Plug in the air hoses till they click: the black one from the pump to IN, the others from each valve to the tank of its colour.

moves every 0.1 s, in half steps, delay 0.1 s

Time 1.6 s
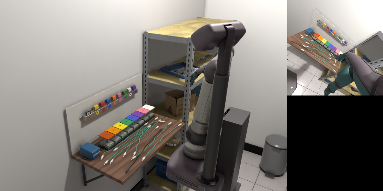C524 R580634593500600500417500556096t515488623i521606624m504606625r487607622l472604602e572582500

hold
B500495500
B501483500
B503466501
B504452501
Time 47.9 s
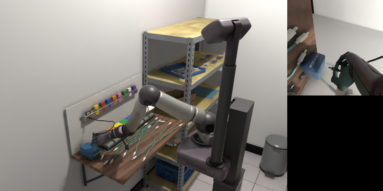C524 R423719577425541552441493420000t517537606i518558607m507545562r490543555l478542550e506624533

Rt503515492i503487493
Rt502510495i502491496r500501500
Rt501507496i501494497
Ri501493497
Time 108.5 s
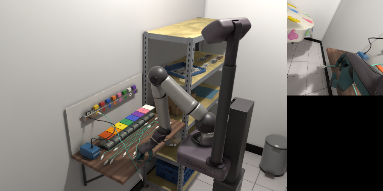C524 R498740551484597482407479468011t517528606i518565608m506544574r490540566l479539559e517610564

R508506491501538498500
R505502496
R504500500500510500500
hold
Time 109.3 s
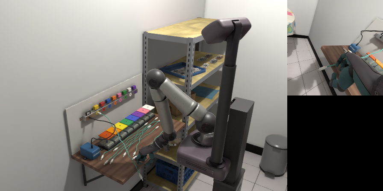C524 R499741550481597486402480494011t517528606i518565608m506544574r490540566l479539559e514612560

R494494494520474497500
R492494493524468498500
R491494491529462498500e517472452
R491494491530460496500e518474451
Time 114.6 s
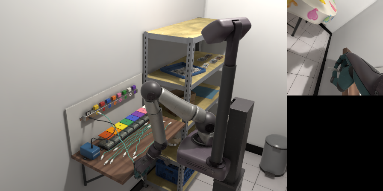C524 R495755541484596521422500437000t517535606i519556608m506544568r491540560l479540554e508619536

hold
Rm500500497r499501498l500501499
hold
hold
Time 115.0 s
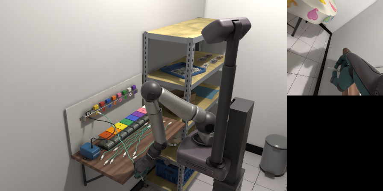C524 R495755541484597521422500437000t518535606i519556608m507544564r490541557l479540552e508619536

R502482501m500501499r500502499l500501499
R502464505501498503500e527464497
R498446520503492506500
R495436538508482511500
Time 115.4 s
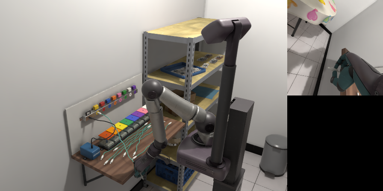C524 R494752542483596521422500437000t518535606i519556608m507545563r490542556l478541551e510617536

R487426568512476516500
R478420596513472519500
R475416614513472521500
R473416625514472524500
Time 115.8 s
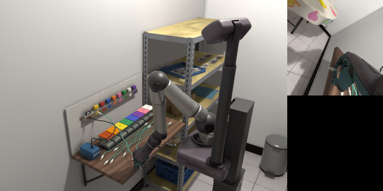C524 R491741551473594523430498428001t518535606i519556608m507545563r490542556l478541551e516608541

R474418628515474527500
R473420629516478529500
R473420629516482532500
R472422631519486536500e523488549
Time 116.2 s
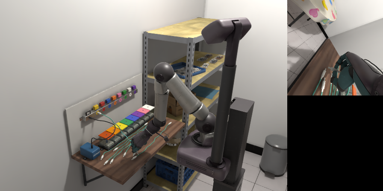C524 R486729571457587525441495419000t518535606i519556608m507545563r490542556l478541551e524601552

R472426631522490538500e514498549
R467432633523496540500e504508550
R462440633524500543500e493518558
R457452634526504544500
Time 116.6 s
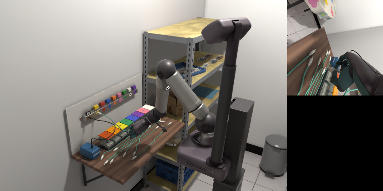C524 R480717591440574531446492416000t518535606i519556608m507545563r490542556l478541551e527600560

R452464631526508547500
R447476626529510546500
R445488623531512547500i502492495
R442496619530512544500t501509496i502490494
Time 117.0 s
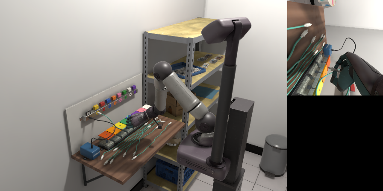C524 R472711611426553542446491417000t518535606i519556608m507545563r490542556l478541551e524605570

R434506617529512539500t501507496i502492495r500501499
R431514610524512532500t501509495i502490494
R440524583516508520500t501511495i502489493
R456530553t501513494i502487492
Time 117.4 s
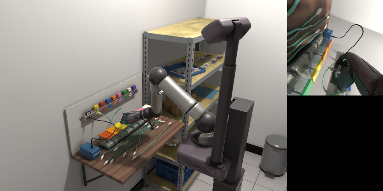C524 R461711629421531553442492419000t518535606i520556608m507545563r490543556l478541551e519616581

R476524526t502514492i501486490
R490514510t502514492i499487491
Rt502509495i501491494
Rt501506497i501493496
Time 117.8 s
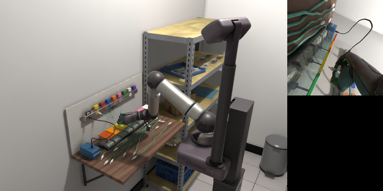C524 R457714634421527555442492419000t518535606i519556608m507545563r490543556l478541551e516623585

hold
hold
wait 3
R501508498509500500500
R499514497518500501500
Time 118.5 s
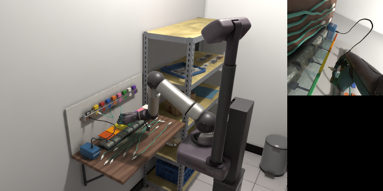C524 R457715634421527555442492419001t518535606i519555608m507545563r490543556l478541551e516623585

R500518496519500499500
R501514498
R501510498
R503510499
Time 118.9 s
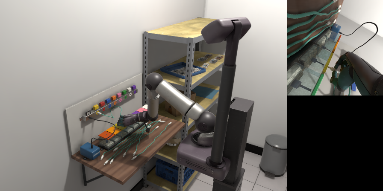C524 R457717633421523557441499419001t518535606i519555608m507545563r490543556l478541551e514625585

R503510499
R503510499
R503512499
R503514499t501508496i502491494
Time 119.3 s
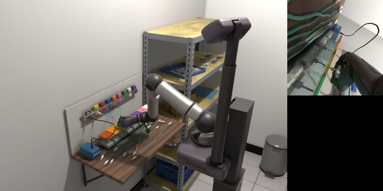C524 R457718633421522557442499419001t518535606i519556608m507545563r490543556l478541551e514627585

Rt501510495i502489493
Rt502512494i503488492
R502508501500502500500t503513493i502486490
Rt504515492i500484489
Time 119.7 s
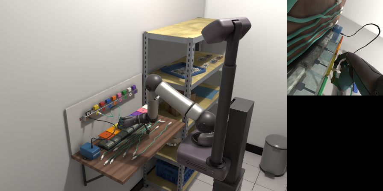C524 R457720633421523557442499419000t516535606i520556608m507545563r490543556l478541551e513628585

Rt504516492
hold
hold
R501504498
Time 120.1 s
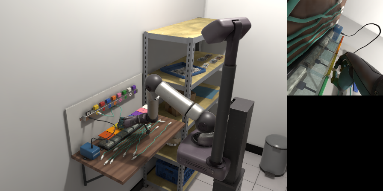C524 R457720634421522557441499419000t516535606i519556608m507545563r490543556l478541551e513628585

R501506498
R501508498
hold
hold
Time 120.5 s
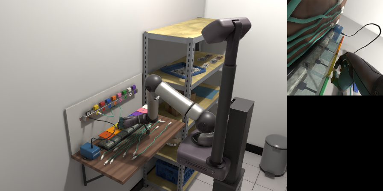C524 R457720633421522557441499419000t516535606i519556608m507545563r490543556l478541551e513628585

hold
hold
R501502498491500492500t504519489i504482486
R501504498484498484500t505520488i504481485
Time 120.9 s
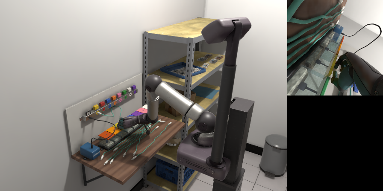C524 R457721634421522557441499419000t516535606i519556608m507545563r490543556l478541551e513629586

R500504500476498477500
R501506498473498474500
R503508499479500479500
R505512496
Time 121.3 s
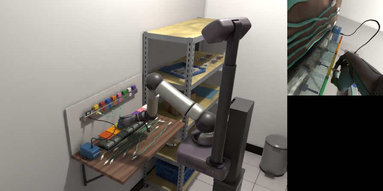C524 R457721634424536554441496419000t516535606i519556608m507545563r490543556l478541551e514626584

R505512496
hold
hold
hold
R505504496t502511495i502489493
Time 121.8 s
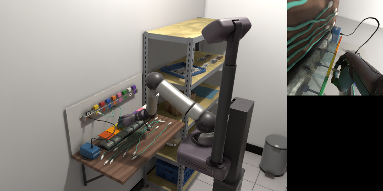C524 R457722634425541553441496419000t516535606i519556608m507545563r490543556l478541551e514624584

R505500496t501500500i500499500
R505500498498500499500t501497500i499502500
R504496500t501495501i497504499e496502495
R502486501500500500500t500494500i498508499m500499503r500499502l500499501
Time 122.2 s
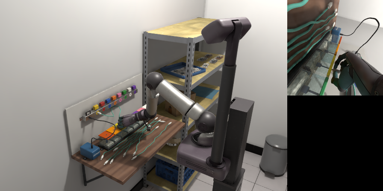C524 R457722633426542552441496419002t516534606i520556609m507545563r490543556l478541551e515624584

R500476500503500499500t501496500m500499507r500496503l501497503
R502468501504500500500t501500500i499503500m500498507r500499505l500498505
R502466501505500498500t501502500m500500506r500499504
R502472501m500500505r500500506l500500502
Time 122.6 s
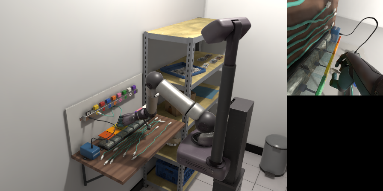C524 R457720634426542553441497419010t517529606i518564608m507543569r490540559l479539554e515623582

Rr500499505l501500502
hold
Rm500500501r500500502
Rl500500502
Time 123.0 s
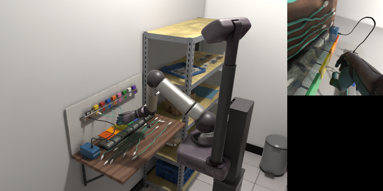C524 R457716634426541553441498419008t517531606i518563608m507543573r490540565l479539557e516620580

hold
Rl500500502
hold
R502496501
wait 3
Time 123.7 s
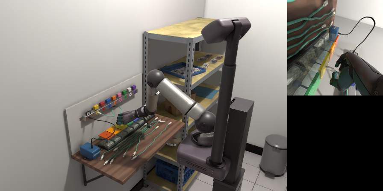C524 R457716634426541553441498419008t517531606i518563608m507543574r490540566l479539560e516620580

hold
Rt500505500i500495500
hold
Ri500495500
Rt500498500i500495500
Rt500496500i500495500
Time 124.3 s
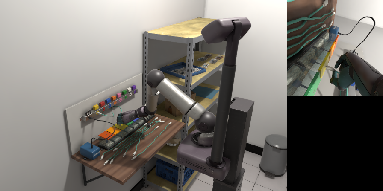C524 R457716634426541553441498419001t517535606i518559608m507543574r490540566l479539560e516620580

Ri501495500
Ri501495499
Ri501495499
Ri500499500
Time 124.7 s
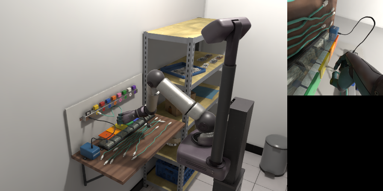C524 R457716634426541553441498419002t517531606i519553608m507543574r490540566l479539560e516620580

Rt501504499i501497498r500500499l500500499
Rt501508497i501494496m500500497r500500497l501500497
Rt501508497
Rt500508497i501491495m500500497r500500497l501501497
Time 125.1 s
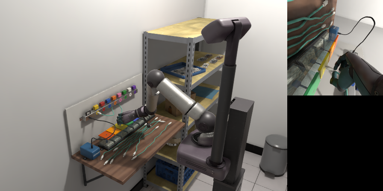C524 R457716634426541553441498419000t518534606i520552608m507543573r490540565l479539558e516620580

Rt501509496i502490494m500500497r500500497l501500497
Rt501510495i502488493m500500497l500500498
Rt500512494i501487491m500500497r500500497l500500498
Rt501512494m500500497r500500497l500500498
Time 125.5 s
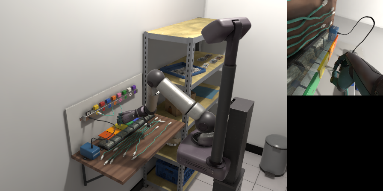C524 R457716634426541553441498419000t518535606i520551608m507543569r491540561l479539555e516620580

Ri503487491m500500497l500501498
Rt501512494m500500497r499501498l500501498
R506506501t502517490i504483486
R508514502t502519489i504482485m500501498r500501499l500501499
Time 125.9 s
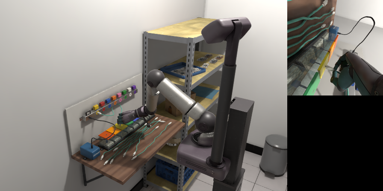C524 R457716634426541553441498419000t518536606i519551608m507543565r490540558l479540552e516620580

R510520503500498500500r500501499
R511526501i504481485m500501499l500501499
R512532502r500501499
R513538501r500501499
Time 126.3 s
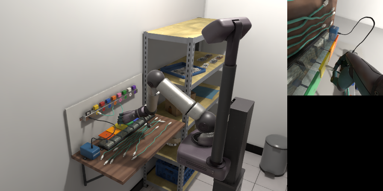C524 R457716634425540553442498419000t518536605i519551608m507544563r490541557l478541551e516621581

R515540502
hold
hold
hold
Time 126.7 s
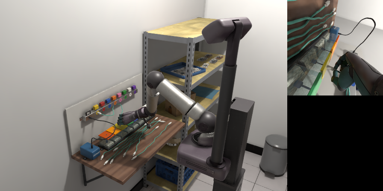C524 R457717634424539552442497418000t517538605i519553609m507545563r490542556l478542551e515622582

R512522500t503517489i505479483r499501500
R508512498
R505502496
R503494495
hold
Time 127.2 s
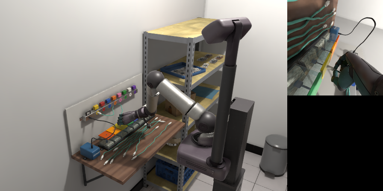C524 R457717634425540553442498419000t517538605i519553609m507545563r490543556l478542551e515621582

hold
R504494497
hold
hold
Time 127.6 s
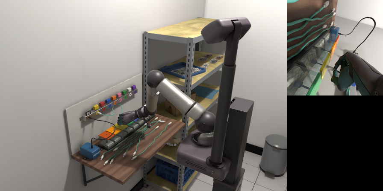C524 R457717634426541553442498419000t517538605i519552609m507545563r489543556l478542551e516620581

hold
Rt502512493i503486488m500500502r500499502l500499501
Rt501501500i501500496m500499507r501497504l501498506
Rt501494501i499510498m500499508r500498508l501498505
Rt500492502i498511499r500499507
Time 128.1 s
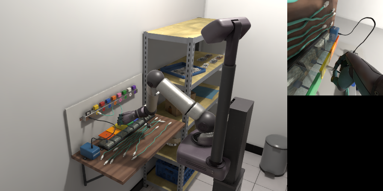C524 R457717634425541553442498419000t518537606i519554608m507544568r490541559l479540554e516620581

Rt499493501i498510501m499500505l500500502
Rt499497500i499504501r500500502
Rt500500499i500501500l500500502
Ri500499500m500500501r500500501
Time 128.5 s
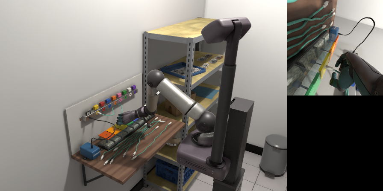C524 R457716634425541552442498419009t517530606i518564608m506543574r490540565l478539558e516620581

Rl500500502
hold
Rl501500501
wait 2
R508496498t499488501i499512500
R513494493t497483508i497522511
R521490487498504499500t498480515i497526517
R524486481491508495500t499481516i499517514
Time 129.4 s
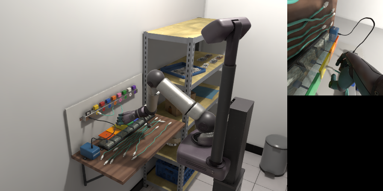C524 R457716633426541553442498419023t517521609i516575612m506543574r490540566l479539559e516620581

R524482481478518490500
R521478482466528483500t501494503
R518476485455536477500t499498500
R515474485448538473500t500499500
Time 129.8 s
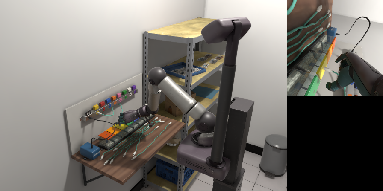C524 R461714631431548554436494423050t516502625i515592626m506543574r490540566l479539559e518615578

R514468487445534471500t499499500
R514462487444530469500
R514448487448518466500
R517434486453508465500
